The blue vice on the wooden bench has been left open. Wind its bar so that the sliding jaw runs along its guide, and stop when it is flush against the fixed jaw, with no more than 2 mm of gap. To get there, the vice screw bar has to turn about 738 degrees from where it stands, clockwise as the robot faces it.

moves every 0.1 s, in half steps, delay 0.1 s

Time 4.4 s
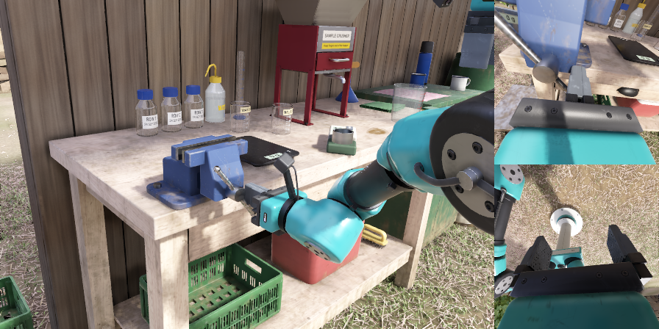C520 R597512411499600501577500564094 L503583426433499574574500567000

R498500500 L443534449
L438498446
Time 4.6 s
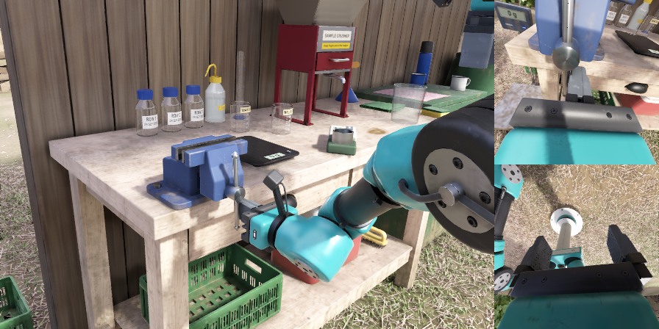C520 R597512411499600500576500564094 L498586421434499575575500566000

L438476446
R500500500 L443450451
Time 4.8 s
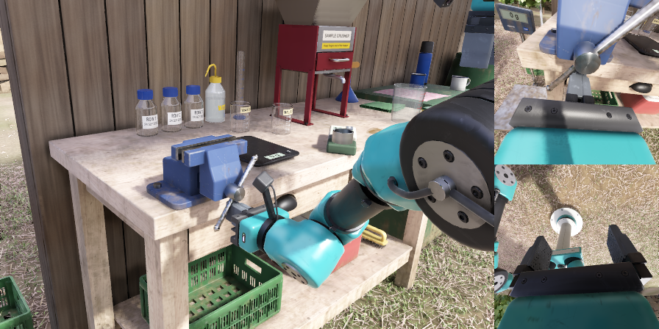C520 R598512411499600500577500564094 L494585417434501575575501566000

L456422465
L493414497502498500500
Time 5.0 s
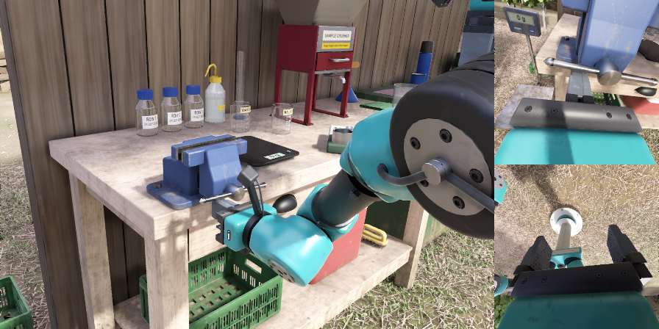C520 R597512411499600500576500565094 L489578413434502575575501566000

R500500498 L513414516
L537432536
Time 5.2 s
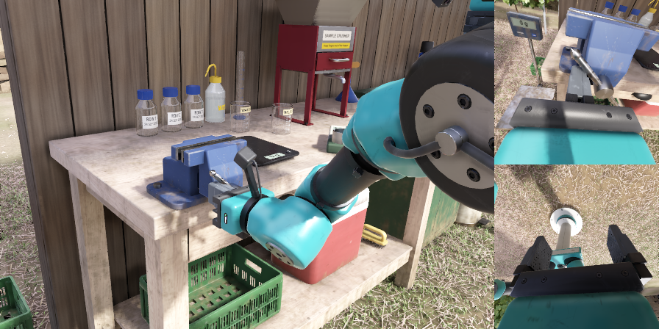C520 R597512411499600500576500565094 L490569415433501574574501567000

L550460546
L558494553
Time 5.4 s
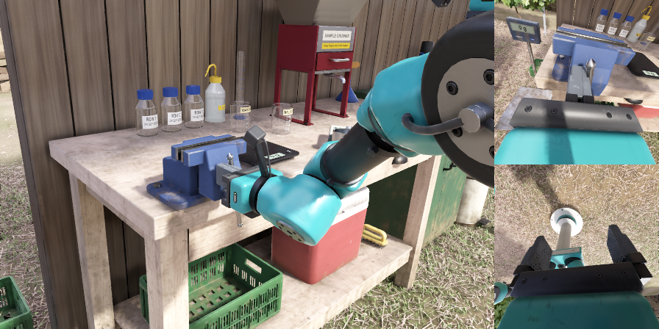C520 R597512411499600500576500564094 L494565419433501574574500567000

L560518555
L555546552
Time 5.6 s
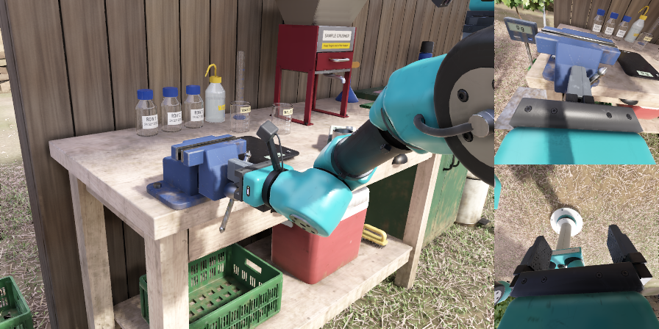C520 R596512411499600501576500565094 L499566423432500573573501568000

R500500500 L545568541
L514586514
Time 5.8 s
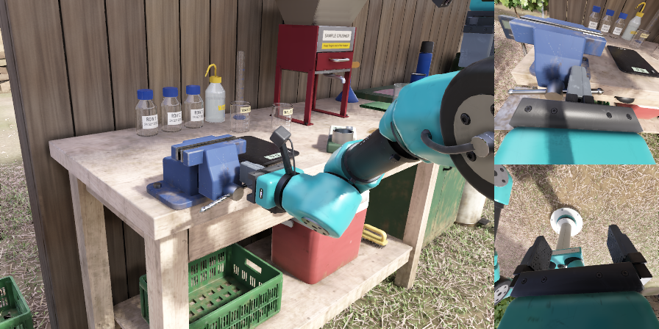C520 R597512411499600501577500564094 L504572428432500574574501568000

R498500500 L493590495
L471586474
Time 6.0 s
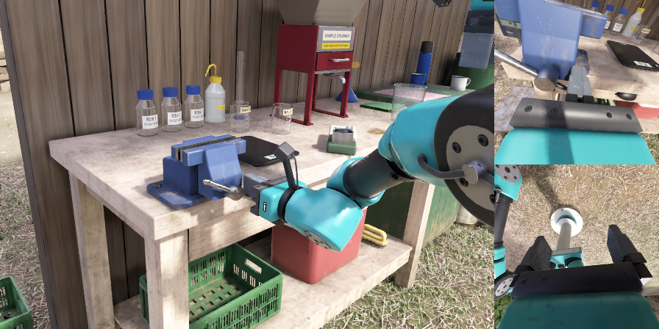C520 R597512411499600501576500564094 L504580428433499574574501567000

L452564457
R500500500 L440528447500502498500
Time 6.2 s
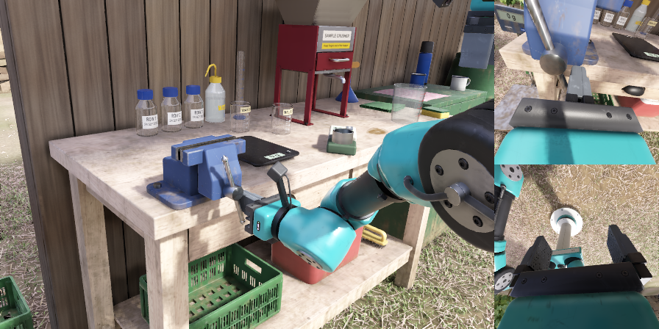C520 R597512411499600501576500564094 L499586424433499574574500567000

L436500444
L438472444
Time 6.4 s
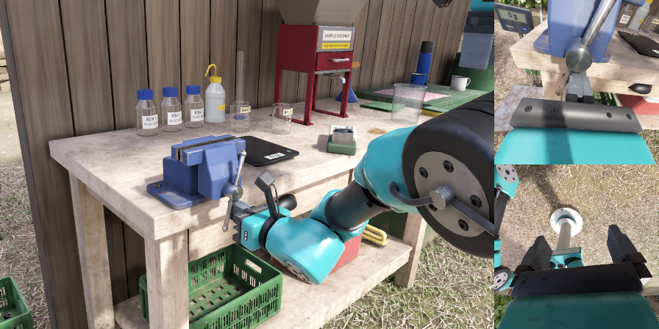C520 R598512411499600500577500564094 L495585421435500576576501565000

R500500498 L443446451
L460418470
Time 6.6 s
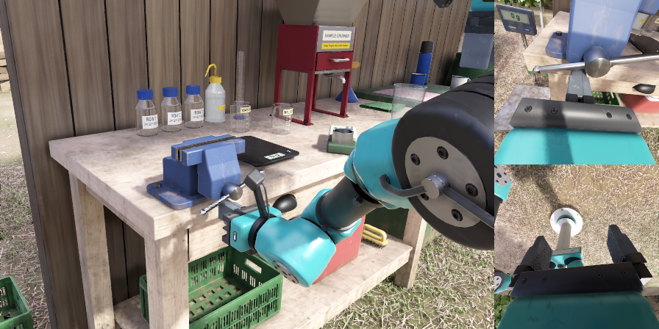C520 R597512411499600500576500565094 L489581415434500575575501566000

L493416497
R500500500 L520424521
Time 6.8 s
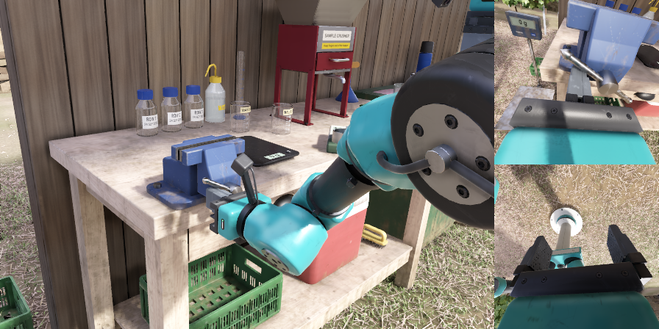C520 R597512411499600500576500565094 L487572414433500575575501567000

L541440540
R498500500 L553468550502498500500
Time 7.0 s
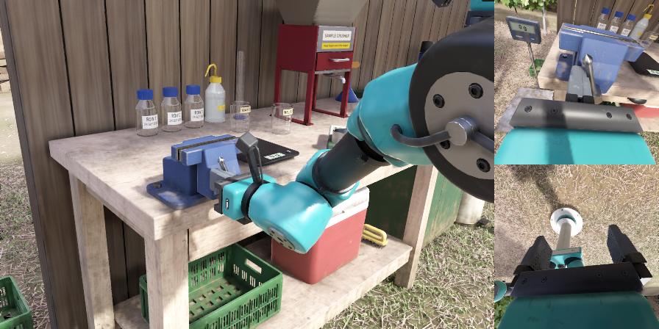C520 R597512411499600500576500564094 L491565418433500575575500567000

L558496553
L553522550
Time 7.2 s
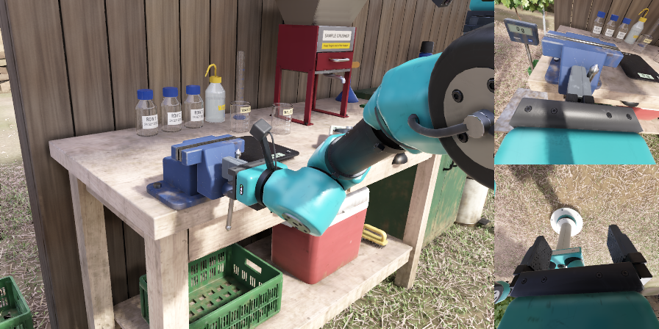C520 R596512411499600501576500565094 L496564423432500573573500568000

L546532543
L536534531
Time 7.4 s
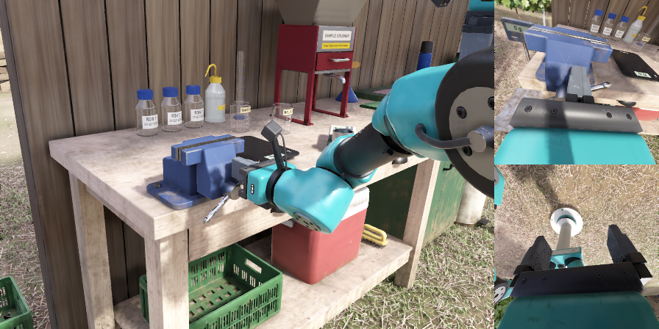C520 R597512411499600501577500564094 L502567428433500574574500567000

L516530513
R500500500 L507518505
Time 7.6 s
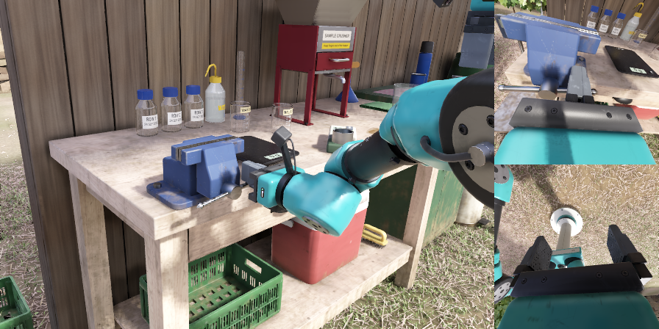C520 R597512411499600501577500564094 L504570430433500574574500567000

L502510502
hold
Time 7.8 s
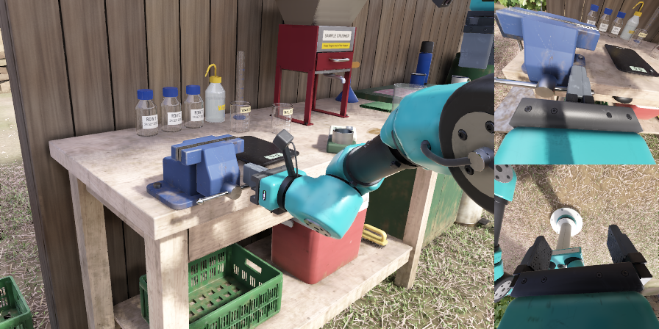C520 R597512411499600501576500565094 L504570430433499574574500567000

hold
L499500492
R498500500 L503492481498502500540
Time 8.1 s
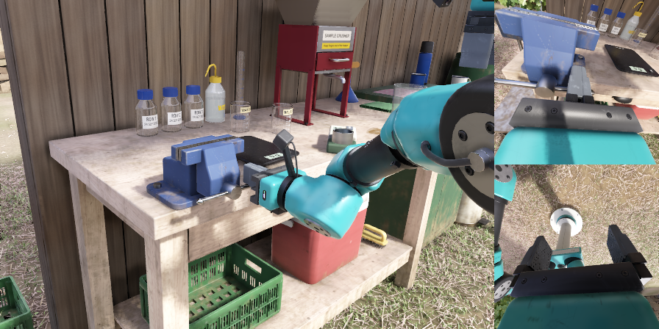C520 R597512411499600500576500565094 L504570430433499574574500567000

L524488460500502500540
L547490439500500500540
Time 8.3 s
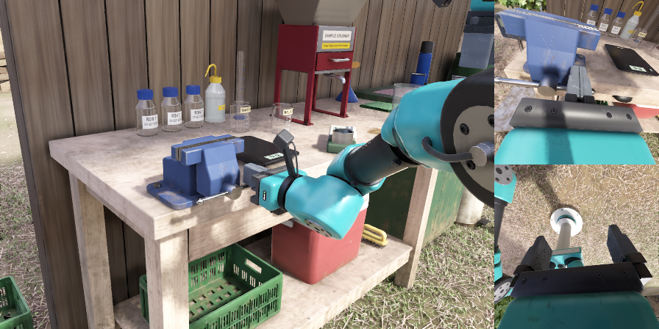C520 R597512411499600500576500565094 L505569427433500575575500567008

L561496429500500500540
L567498426500500500540
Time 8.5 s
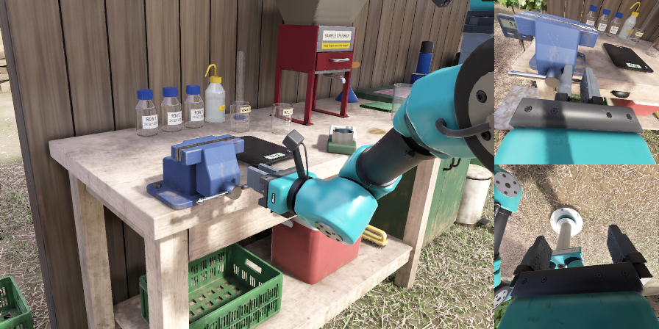C520 R597512411499600500576500565094 L511568419433500575575500567026

L565500428500498500540
L558500435500498500540
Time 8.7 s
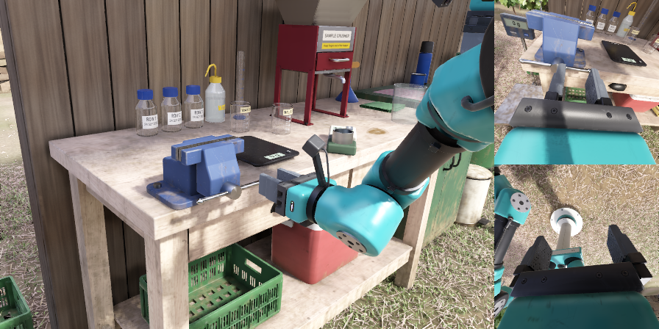C520 R597512411499600500576500565094 L518568411433500575575500567044

L532502462500500500540
L512502488500500500536
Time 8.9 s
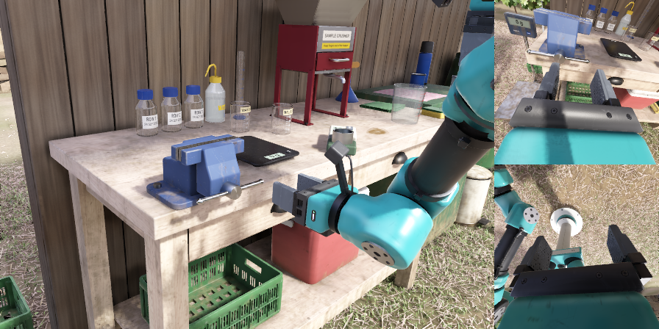C520 R597512411499600500576500565094 L524568405433500574574500567062

hold
hold
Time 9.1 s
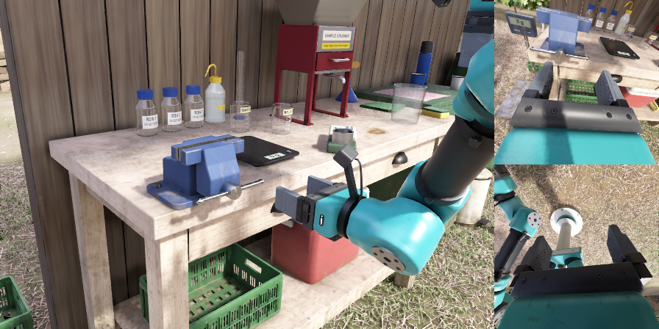C520 R597512411499600500576500565094 L524568404433500574574500567080

L498500500
hold
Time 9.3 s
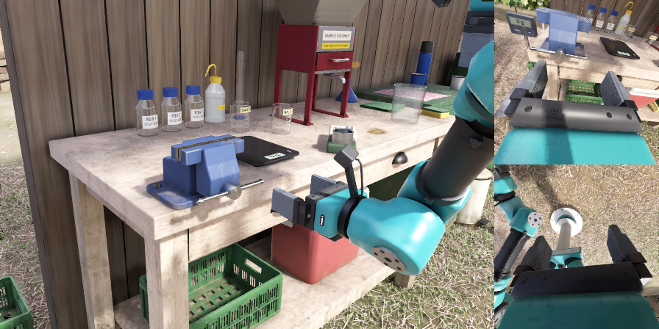C520 R597512411499600500576500565094 L524568404433500574574500567094

hold
hold
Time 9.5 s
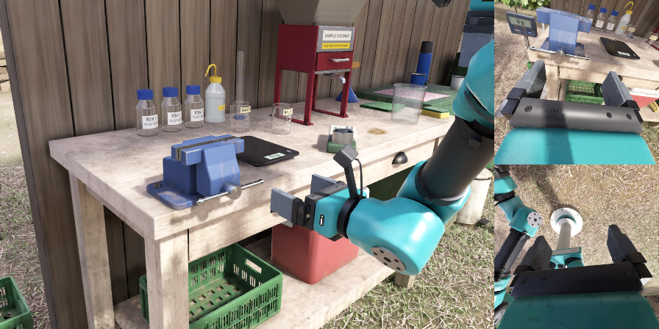C520 R597512411499600500576500565094 L524568404433500574574500567094

hold
hold
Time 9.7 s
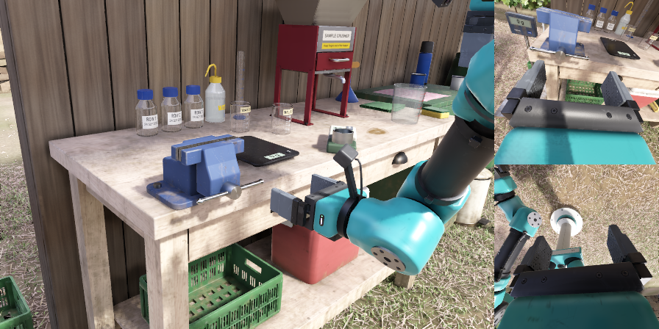C520 R597512411499600500576500565094 L524568404433500574574500567094

hold
hold
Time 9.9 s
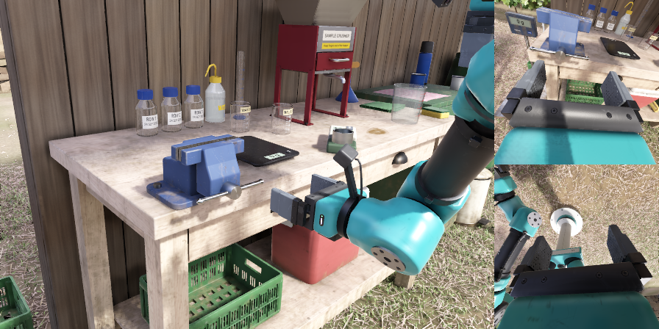C520 R597512411499600500576500565094 L524568404433500574574500567094

hold
hold
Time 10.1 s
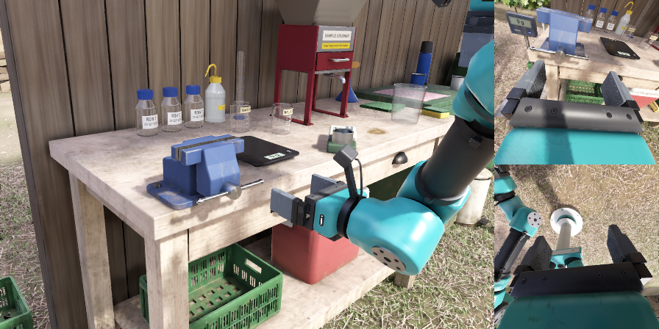C520 R597512411499600500576500565094 L524568404433500574574500567094

done
